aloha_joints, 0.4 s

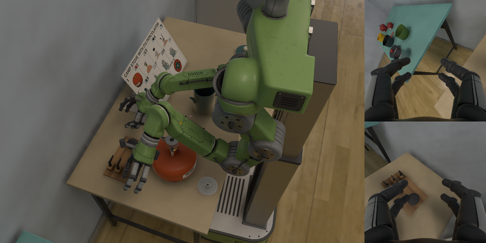R joints -24 -39 71 59 19 -51 86, 538 28 188, 65 37 -66, 58 -80 12, 69, tips 18 -43 147, 18 43 147, -18 42 147, -18 -43 147. L joints -2 -40 52 115 0 -128 136, 375 366 338, 26 70 -67, 42 -70 -57, 61, tips 18 39 147, 18 -39 147, -18 -39 147, -18 39 147. Torso joints 749. Base. Camera 59 766 1382, 17 -54 -83, -97 -26 -3
[-0.027, -0.692, 0.911, 2.008, -0.001, -2.241, 2.378, 0.49, 0.018, 0.039, 0.147, 0.018, -0.039, 0.147, -0.018, -0.039, 0.147, -0.018, 0.039, 0.147, -0.425, -0.675, 1.241, 1.036, 0.332, -0.884, 1.503, 0.55, 0.018, -0.043, 0.147, 0.018, 0.043, 0.147, -0.018, 0.042, 0.147, -0.018, -0.043, 0.147, 0.749, 0.000, 0.000, 0.000]

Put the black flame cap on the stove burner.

[-0.027, -0.692, 0.911, 2.008, -0.002, -2.241, 2.378, 0.49, 0.018, 0.038, 0.147, 0.018, -0.039, 0.146, -0.018, -0.039, 0.146, -0.018, 0.038, 0.146, -0.437, -0.557, 1.053, 0.905, 0.463, -0.699, 1.337, 0.55, 0.018, -0.042, 0.147, 0.018, 0.042, 0.147, -0.018, 0.042, 0.147, -0.018, -0.042, 0.147, 0.749, 0.000, 0.000, 0.000]
